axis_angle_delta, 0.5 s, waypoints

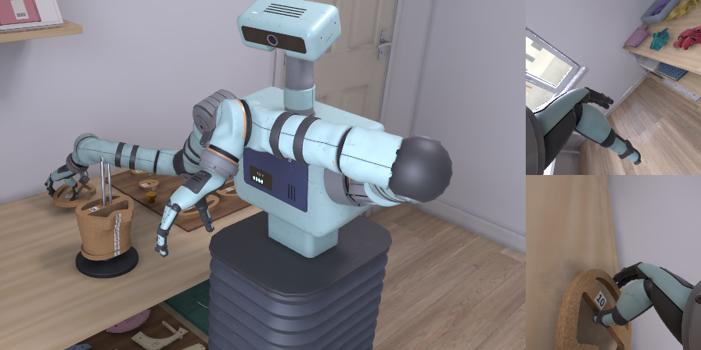R 182 -760 800, -21 -19 -96, 66 -75 1, 55, tips 13 6 104, 18 73 105, 3 74 105. L 431 118 1156, 0 0 -100, -100 0 0, 81, tips 13 10 103, 18 -89 104, 3 -90 105. Base. Camera 969 772 1668, -67 -61 -42, -70 71 6

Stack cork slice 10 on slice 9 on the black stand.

right position: -0.8 2.3 0.0; rotation: 0.00 0.01 -1.00 20.3; gripper: 4.0; thumb: 0.1 2.2 -0.3; index: 0.0 -1.3 -0.1; middle: 0.0 -0.9 -0.1
left position: 0.0 0.0 0.0
base: 0.0 0.0 0.0
